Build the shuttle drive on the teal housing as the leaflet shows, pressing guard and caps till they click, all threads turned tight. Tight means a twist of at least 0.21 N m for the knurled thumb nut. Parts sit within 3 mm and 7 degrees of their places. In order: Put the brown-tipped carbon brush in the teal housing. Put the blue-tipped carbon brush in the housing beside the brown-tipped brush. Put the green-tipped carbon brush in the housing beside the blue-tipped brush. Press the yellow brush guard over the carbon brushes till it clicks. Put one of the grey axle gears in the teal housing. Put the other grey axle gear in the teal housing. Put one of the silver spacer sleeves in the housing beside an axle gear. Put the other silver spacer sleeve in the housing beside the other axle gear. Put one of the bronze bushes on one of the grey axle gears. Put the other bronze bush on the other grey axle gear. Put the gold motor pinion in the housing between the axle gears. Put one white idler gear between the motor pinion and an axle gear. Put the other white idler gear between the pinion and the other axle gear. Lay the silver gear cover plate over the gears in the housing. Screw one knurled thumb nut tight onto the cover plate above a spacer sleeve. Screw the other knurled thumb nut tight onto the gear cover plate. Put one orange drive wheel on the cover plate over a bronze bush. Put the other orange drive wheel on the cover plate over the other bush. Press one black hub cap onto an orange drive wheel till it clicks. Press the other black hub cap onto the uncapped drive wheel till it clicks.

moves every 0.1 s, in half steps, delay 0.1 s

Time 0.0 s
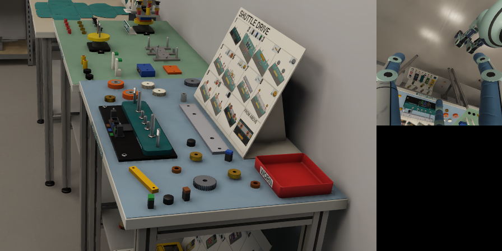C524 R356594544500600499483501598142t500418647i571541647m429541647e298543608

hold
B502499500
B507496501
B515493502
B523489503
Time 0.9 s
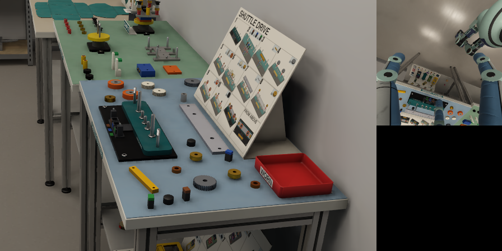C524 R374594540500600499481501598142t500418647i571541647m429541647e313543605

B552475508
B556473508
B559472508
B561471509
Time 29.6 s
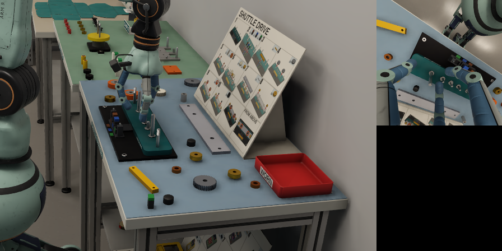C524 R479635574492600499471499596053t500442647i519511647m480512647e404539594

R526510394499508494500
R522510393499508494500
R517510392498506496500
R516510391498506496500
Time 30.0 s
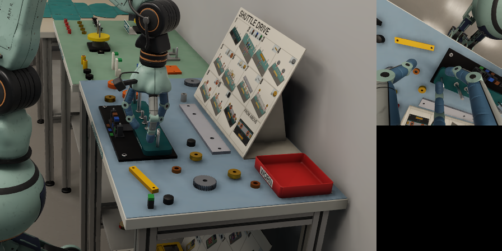C524 R484636551495600500476499597053t500442647i519511647m480512647e416541592

R516510391498508496500
R516510394498508496500
R514510393498506496500
R514512393500506497500
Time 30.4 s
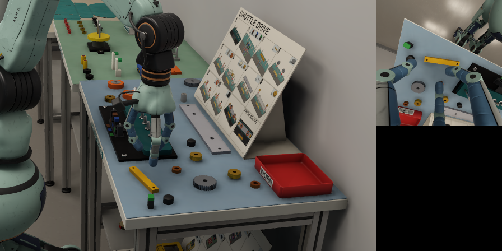C524 R488639524498600500482499598053t500442647i519511647m480512647e430545579

R515514396500508497500
R514518407498506496500
R508526440497504498500
R504532473
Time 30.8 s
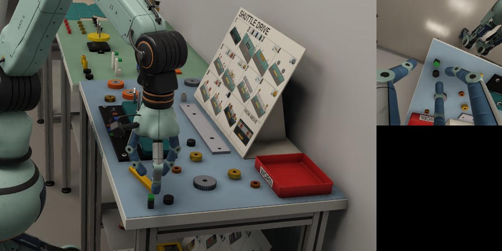C524 R491642506500600501486499599053t500442647i519511647m480512647e437549569

R500522493
R500508500
hold
hold
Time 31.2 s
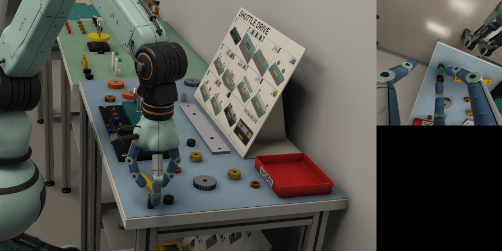C524 R491645504500600500486500599053t500442647i519511647m480512647e439551566

hold
R498510499
R497522498
R497528498
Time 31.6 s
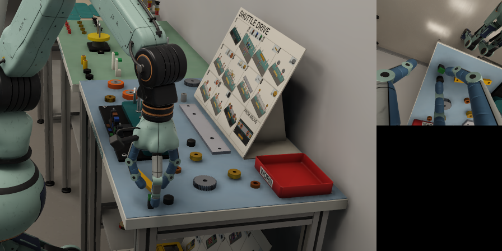C524 R491648504500600499486500599053t500442647i519511647m480512647e439552565

R497530500
R499526502
R500516500
R500508500
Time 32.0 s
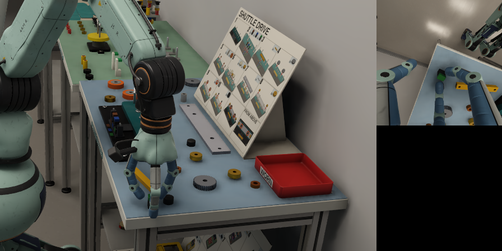C524 R490653504500600500486500599053t500442647i519511647m480512647e440552564

hold
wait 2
Ri497498501m503498501
hold
hold
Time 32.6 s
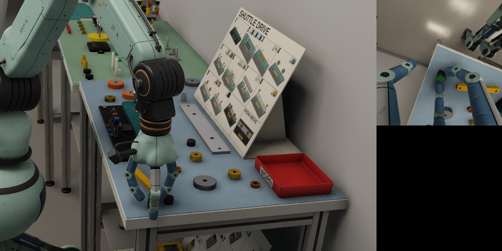C524 R490653504500600500486500599051t500442647i518510647m481511647e441553564

Ri497498500m503498500
Ri496498500m503498500
Ri496498500m504498500
Ri496498499m504498499
Ri496498499m505497499
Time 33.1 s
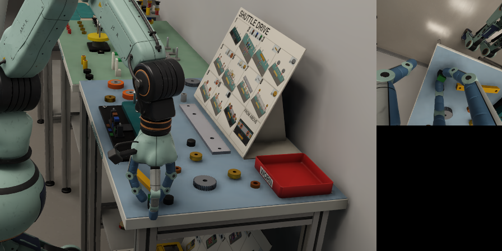C524 R490653504500600500486500599045t500442647i514508648m485509648e441553564

hold
Ri495498498m505497499
Ri494498498m506498498
Ri493499497m507498497
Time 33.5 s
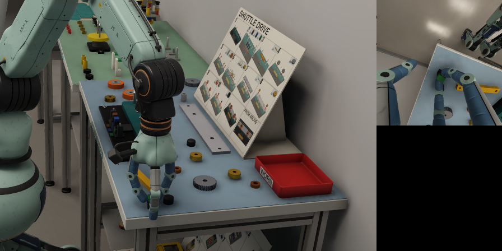C524 R490653504500600500486500599041t500442647i512506647m487506648e441553564

R500498500i492499497m508499497
R500486500i491500497
R500468500i491501497m509500497
R500442500
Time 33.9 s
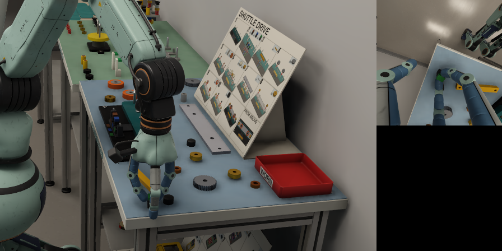C524 R490652504500600500486500599040t500442647i512506647m488506648e440552564

R499424504
R500434532502498501500
R502450563502496501500
R503468586500496500500
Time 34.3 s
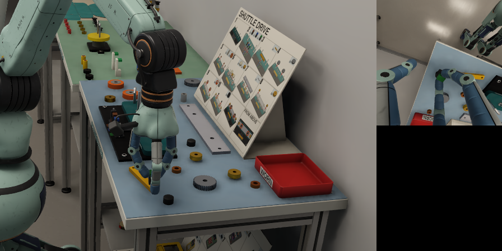C524 R490637509500600500485500599041t500442647i511507647m488507648e434548572

R504482598500496500500
R502488602503496500500
R502488602503494500500
R502488602
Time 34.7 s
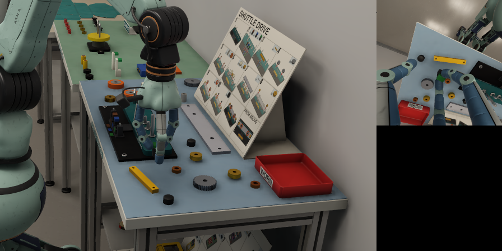C524 R491633527500600499483501598041t500442647i511507647m488507648e428544581

R502488602502496501500
R502488602502494501500
R502488602
R496490600502496501500
